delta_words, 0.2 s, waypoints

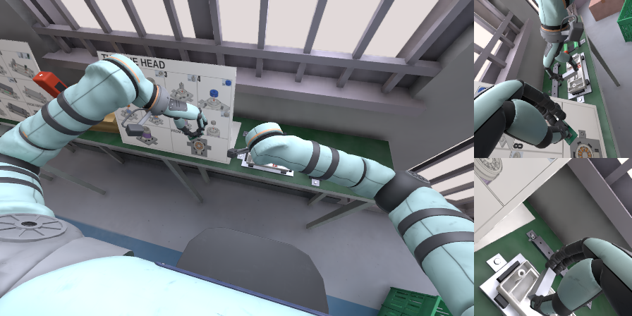R 54 477 295, 0 100 0, 16 0 99, 39, tips 12 12 104, 20 64 105, 5 64 105. L -129 380 294, 0 100 0, -96 0 -29, 8, tips 13 -28 104, 20 -47 106, 5 -49 105. Base. Head 14 52. Camera 1323, -3 87 49, 100 4 0

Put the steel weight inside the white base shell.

R left 6 down 16 away 2 cw 4 close 15t500513498i500493499m500493498 L right 0 close 8t499494498i499502499m500504498
